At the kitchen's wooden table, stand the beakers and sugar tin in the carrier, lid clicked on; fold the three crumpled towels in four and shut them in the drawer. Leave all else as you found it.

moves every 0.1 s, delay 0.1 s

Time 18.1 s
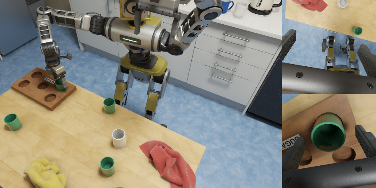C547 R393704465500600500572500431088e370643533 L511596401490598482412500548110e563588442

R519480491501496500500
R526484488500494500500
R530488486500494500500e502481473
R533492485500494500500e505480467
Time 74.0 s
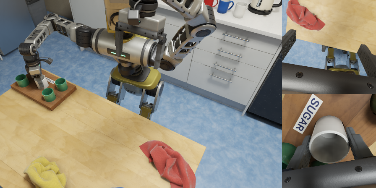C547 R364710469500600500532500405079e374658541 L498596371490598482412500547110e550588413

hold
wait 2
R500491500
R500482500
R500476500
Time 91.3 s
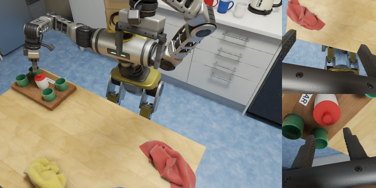C547 R363683469475597491532500405049e375657541 L498596371490598482412500547110e550588413

hold
hold
hold
hold
R503498495500499499500 L501503500
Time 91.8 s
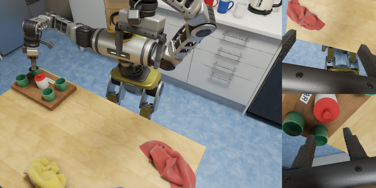C547 R363681469475597491532500405049e374655540 L498596371490598482412500547110e550588413

R507496490500498499500 L503506500
R512494485501495499500e488489486 L507511500501499500500
R516492480501492499500 L510516501502498499500
R520489474501490498500 L512522501503498499500e519512494
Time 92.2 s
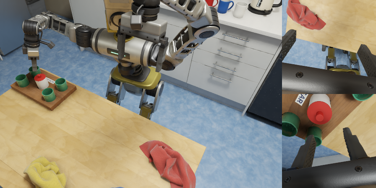C547 R368679462477597491539500408049e369652534 L501601371491598483411500546110e555589412

R523487470502488497500 L514527501503498499500e522516491
R526486466502486497500 L517530500503497499500e524516494
R528486465501486497517 L518530501504497499500
R530486465501486497500 L517530502504497499500
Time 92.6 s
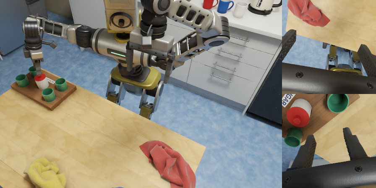C547 R377673450483598489554500416052e361649519 L507612372493599487410499543110e563595410

R532487466502486498500 L517530501504497498500
R535490468502486498500e496484448 L517530501503497498500e520522492
R537492470502487498500e501483450 L517530501503497499500e520523493
R538493472503487498500e505480452 L518530501504497499500e519520497
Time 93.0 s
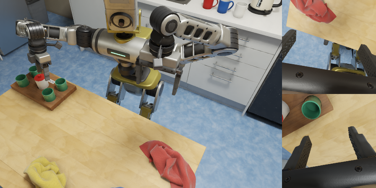C547 R393668433489599490572501431066e357641490 L515627372496600492408499538110e574605407

R540495473503487498500e510476456 L517530501504498499500e518519499
R541496473503488498500e514476458 L517531501503498499500e517520499
R540495473503488498500e517481457 L517531502503497499500e517524497
R540495473502488498500 L517530501504497499500e516526496
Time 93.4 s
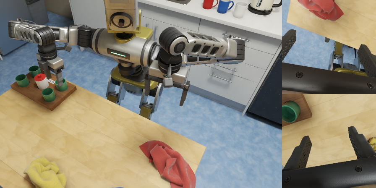C547 R409666423493599493582502443066e360633475 L522638372497600496406499535110e580612406

R540496474502487498500e523484460 L517530501504497498500
R540496474503487498500e526482464 L517530502503497498500
R539495474503488498500e528486465 L517530502503497499500
R538495476502488498500e528492466 L517530501503497499500
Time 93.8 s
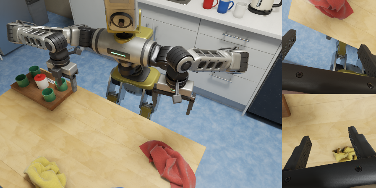C547 R426664411496600496592502460066e370626457 L530652373500600501405500531110e587622406

R535496478502488498500e527495470 L516528501503498499500
R530496481502490498500 L513523501503498499500
R524497484502493498500 L510518501502498499500e505518500
R518498488501495499500 L507512500502499499500
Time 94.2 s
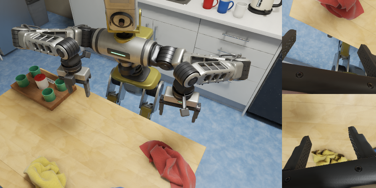C547 R441662400500600500597500477066e384623441 L536664373501600506404500527110e592634407

R512499491500497500500 L504507500
R506499495 L502503500
hold
hold
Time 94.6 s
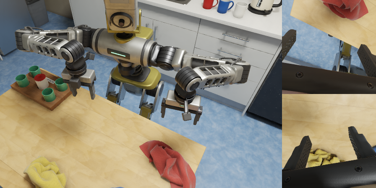C547 R445661398500600501598500479066e388623438 L538666373502600507404500527110e593635407

L496505501500500500460
L492510501499499500460
L488515501499499500460
L486519502499499500465
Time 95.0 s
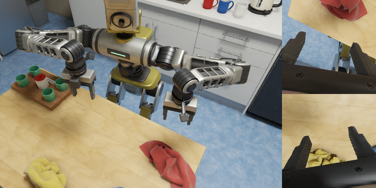C547 R445661398500600500598500479066e387623438 L534670374502600506403500526070e593636407

L483523502499499500500
L480526502499498501500
L478528502498498501500
L479529502
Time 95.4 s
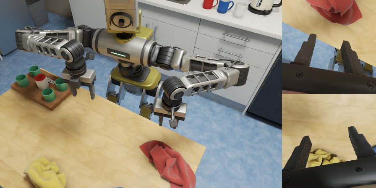C547 R445661398500600500598500479066e387623438 L527680375501600505403500524045e591635404

L478530502498499501500
L478530502498498501500
L478529502
L478529502498498501500
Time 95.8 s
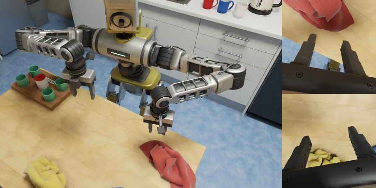C547 R445661398500600500598500479066e387623438 L516694376501600502402500522045e584633397

L480530502
L483531501499499501500e486510484
L488532500e488514486
L492532500
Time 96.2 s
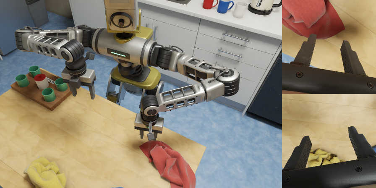C547 R445661398500600500598500479066e387622438 L509706377500600501402500520045e579635392

L494529499499500500500
L496525499
L498520499
L499515500
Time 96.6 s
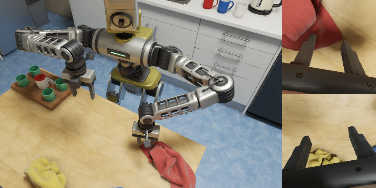C547 R445661398500600500598500479066e387623438 L507720376500600500402500520045e574640387

L500508500
hold
hold
hold
hold
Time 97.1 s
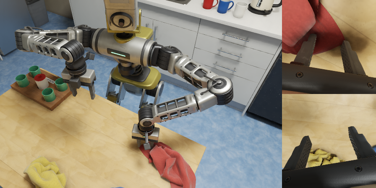C547 R445661398500600500598500479066e387623438 L507722376500600500402500520045e574641387

L500501500
L500502500
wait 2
L500501500
L500501500500500500489
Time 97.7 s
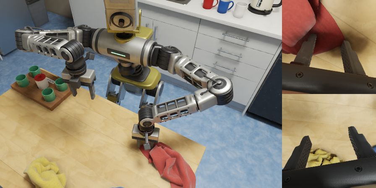C547 R445661398500600500598500479066e387623438 L507722376500600500402500520045e573641386

L500501500
hold
L500501500
L500501500500500500489
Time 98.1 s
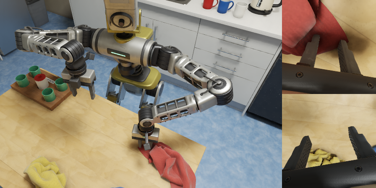C547 R445661398500600500598500479066e387623438 L507722376500600500402500520034e573641386

hold
hold
L500501500
L500501500500500500488
hold
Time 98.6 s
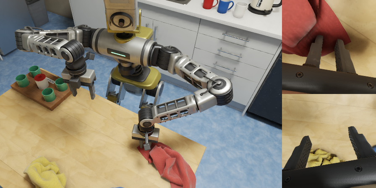C547 R445661398500600500598500479066e387623438 L507723376500600500402500520011e573641386

L500501500
hold
L500502500500500501495
L500502500500500501495
L500502500500500500495
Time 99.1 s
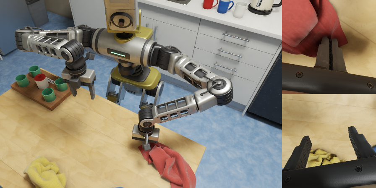C547 R445661398500600500598500479066e387622438 L507723376500600499402500520002e574641387

hold
hold
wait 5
R500498500 L500501500
R500493500e500492501 L500495500e499494499
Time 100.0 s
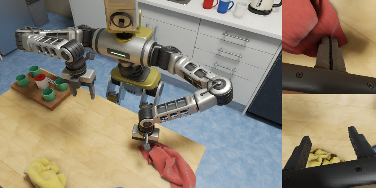C547 R445661398500600500598500479066e387623438 L507723376500600499402500520002e573641386

R501485500e500484500 L500487500e499485499
R500479500e500479500 L500479500e500479500
R500475500e500478500 L500474500e501478501
R500474500e501477501 L500473500e501477501
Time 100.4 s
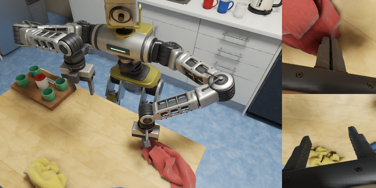C547 R445652398500600500598500479066e388614439 L507714376500600499402500520002e574633387

R500479500e500479501 L500479500e500479500
R500482500e499481500 L500482500e499481499
R500480500e499480500 L500480500e500480500
R500479500e500479500 L500479500e500479500
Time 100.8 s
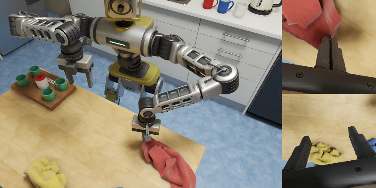C547 R445644398500600500598500479066e388607439 L507706376500600499402500520002e574626387

R500480500e500480500 L500480500e499479500
R500481500e499481500 L500481500e499480499
R500484500e498481500 L500484500e499481499
R500491500e498487500 L500491500e498487498
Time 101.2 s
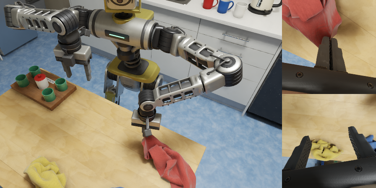C547 R445635398500600500598500479066e388598439 L507697376500600499402500520002e574617387

hold
hold
hold
hold
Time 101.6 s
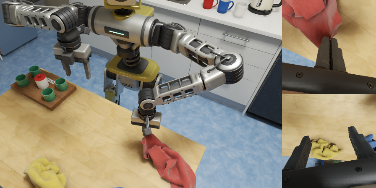C547 R445634398500600500598500479066e387595438 L507696376500600500402500520002e573614386

R500499500
R500499500500500500540
R500500500500500500540 L500498500
R499501501500501499529 L500497500500499500500
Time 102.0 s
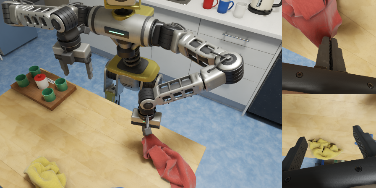C547 R445634398500600500598500479106e387595439 L507696376500600499402500520002e573614386

R498501501500503499500 L500495499500498500500
R497501502501504499500 L500494499500497500500
R497502502502505499500 L501492499500497500500
R496502503502507499500 L501490500501496500500
